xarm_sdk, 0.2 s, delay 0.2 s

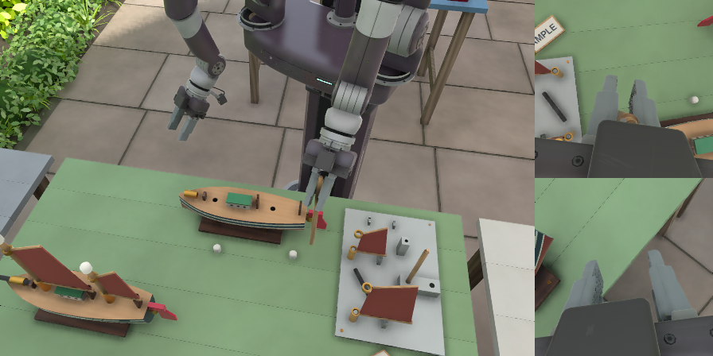R 360 -272 166, 59 -17 -79, -27 -96 0, 47. L 445 226 322, 64 10 -76, 14 -99 -1, 15. Base. Camera 897 430 1028, -50 -36 -79, -58 81 0
right.set_servo_cartesian([359.8, -272.2, 165.5, -179.7, -38.1, -16.1])
right.set_gripper_position(423)
left.set_servo_cartesian([444.7, 226.1, 322.0, -179.0, -40.2, 7.4])
left.set_gripper_position(138)
base.move(0.0, 0.0, 0.0)

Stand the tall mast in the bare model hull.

right.set_servo_cartesian([359.8, -272.3, 165.5, -179.7, -38.2, -16.0])
left.set_servo_cartesian([448.8, 138.8, 330.6, -179.8, -40.3, -3.8])
left.set_gripper_position(0)
base.move(0.1, -0.1, 0.0)
